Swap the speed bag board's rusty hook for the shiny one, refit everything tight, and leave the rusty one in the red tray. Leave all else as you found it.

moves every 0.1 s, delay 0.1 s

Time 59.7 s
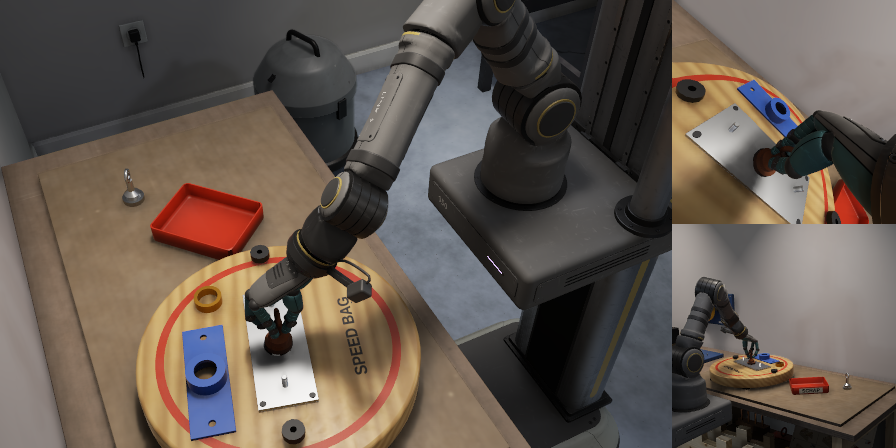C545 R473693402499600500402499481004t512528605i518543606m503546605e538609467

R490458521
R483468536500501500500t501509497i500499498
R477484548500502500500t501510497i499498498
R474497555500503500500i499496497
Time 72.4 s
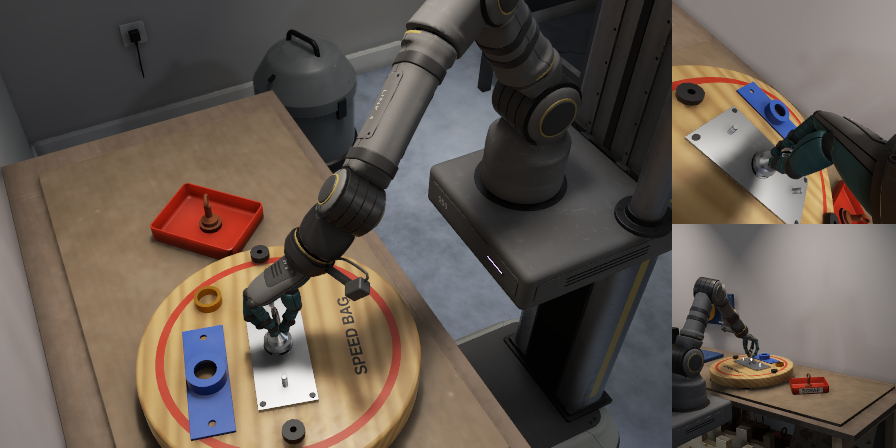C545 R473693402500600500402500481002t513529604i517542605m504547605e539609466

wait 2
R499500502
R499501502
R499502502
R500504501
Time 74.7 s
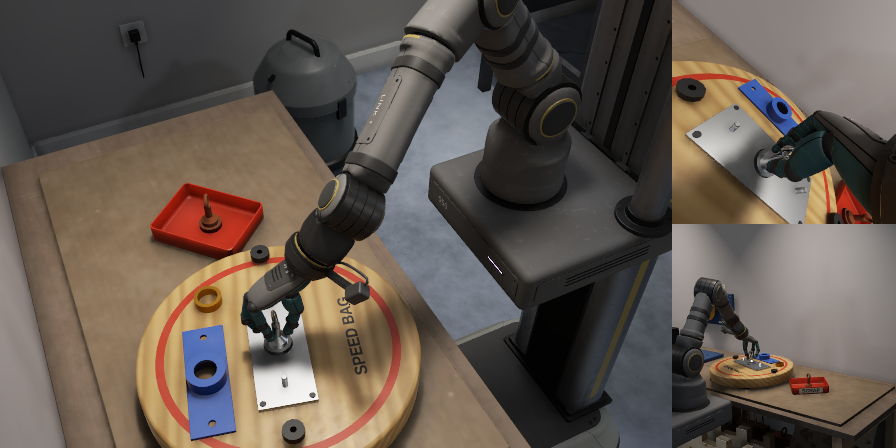C545 R473695402500600500402500481017t512522605i517551607m504553605e538610465

Rt500498500i500507498
Ri500500499
Ri500498500
R500494500
R500485500
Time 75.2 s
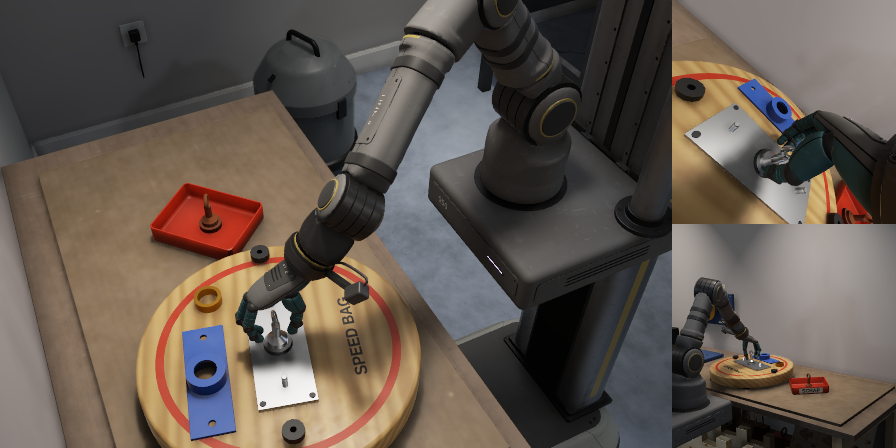C545 R473695402500600500402500481030t512518605i517561605m504560605e538610465

R499471501
R498458502
R489459509
R476473519
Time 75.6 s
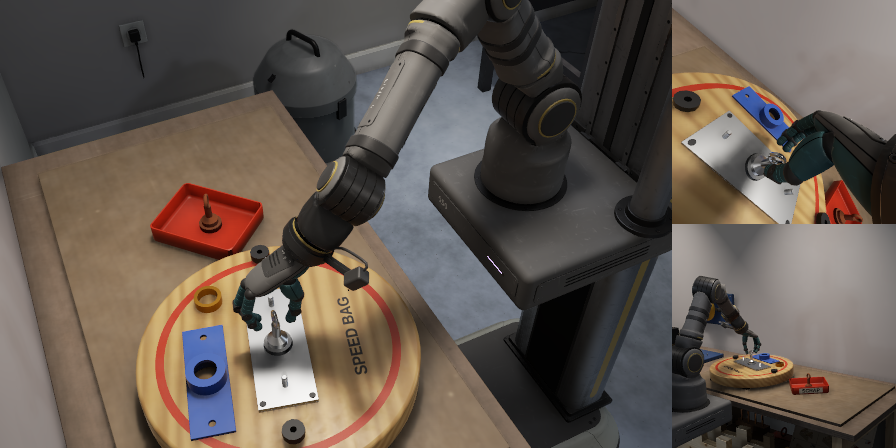C545 R473687402500600500402500481030t512518605i517561605m504560605e540608468

R463491529
R456503535
R455509536
R458511534e478509511
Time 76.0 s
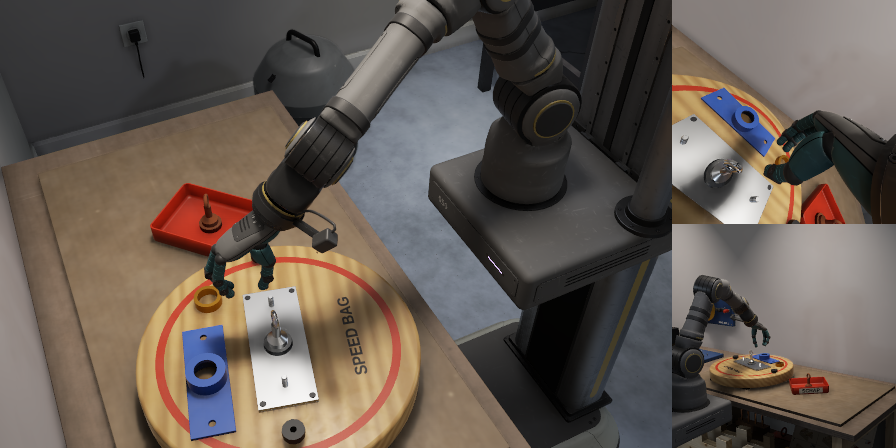C545 R462681410500600500402500481030t512518605i517561605m504560605e539607471

R464509529e480509510
R473507522e485508508
R483504513e491505504
R492502507e496503502
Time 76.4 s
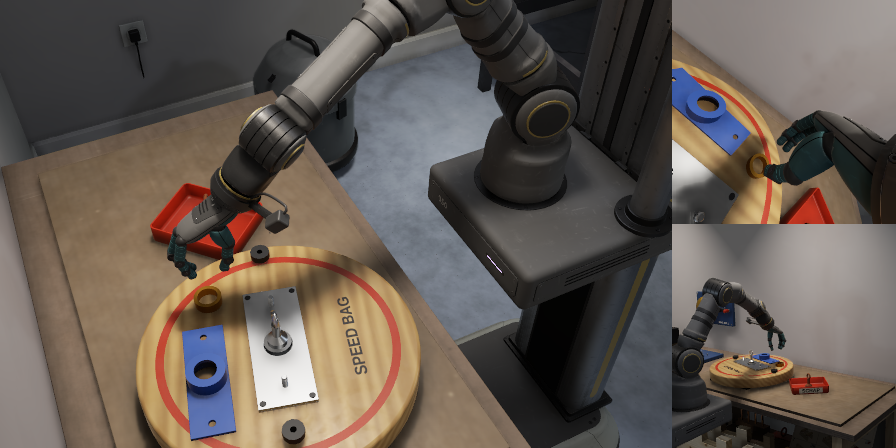C545 R449684421501600500402501481030t512518605i517561605m504560605e532610475

Re499501501
hold
hold
hold
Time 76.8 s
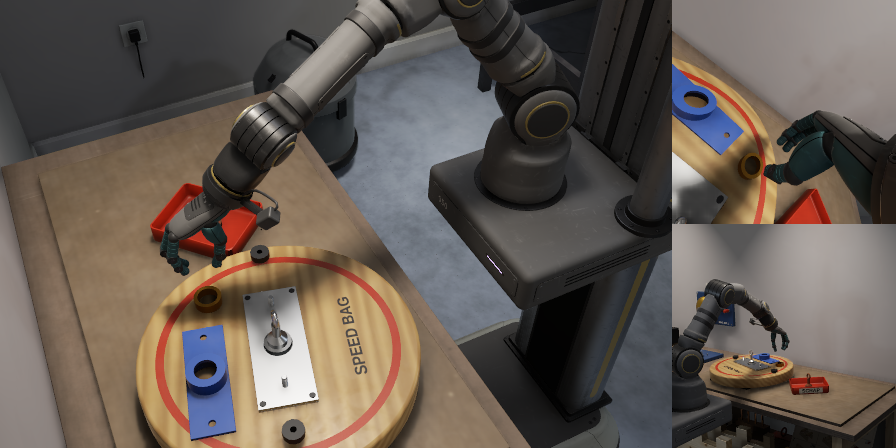C545 R447685422500600500402500481030t512518605i517561605m504560605e531611475

R500509500t500495500i500505500m500505500
R500520499t500489500i500510500m500511500
R500531499t500488500i500512500m500512500
R500536498500500501500
R500534499
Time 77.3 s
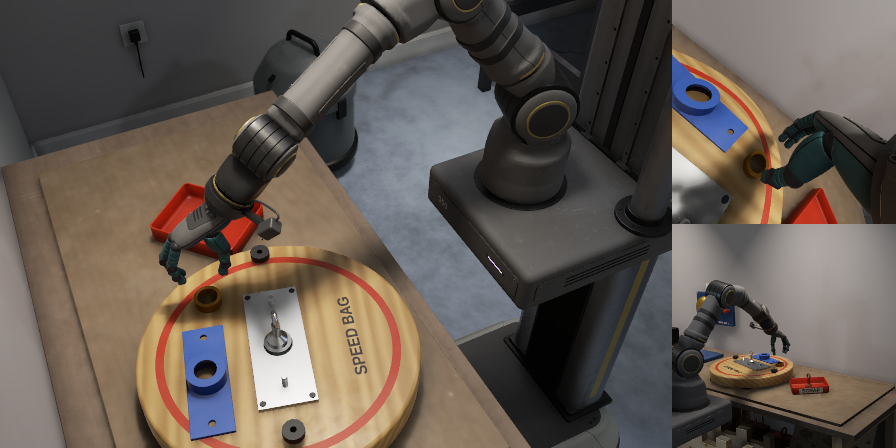C545 R447690422500600500402500481047t512510605i517570605m504570606e529613474

R500528499
R500517500
Rt500499500
hold
